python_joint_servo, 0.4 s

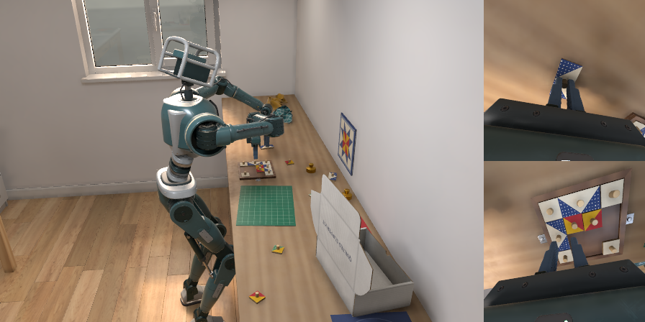R joints 88 -3 -102 87 -91 78 106, 376 101 68, 0 0 -100, -27 -96 0, 25. L joints 97 43 -125 79 -78 62 31, 523 311 23, 0 0 -100, 1 -100 0, 11. Torso joints 399. Base. Camera -321 -1814 1026, 28 86 -44, 95 -32 -3
right.servo_j([1.537, -0.056, -1.785, 1.516, -1.591, 1.358, 1.853])
right.gripper.move(0.025)
left.servo_j([1.690, 0.758, -2.184, 1.379, -1.363, 1.078, 0.546])
left.gripper.move(0.011)
torso.move(0.399)
base.move(0.000, 0.000, 0.000)

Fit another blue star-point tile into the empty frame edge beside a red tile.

right.servo_j([1.582, 0.262, -1.811, 1.890, -1.622, 1.344, 1.819])
left.servo_j([1.698, 0.761, -2.183, 1.385, -1.363, 1.083, 0.548])
left.gripper.move(0.000)
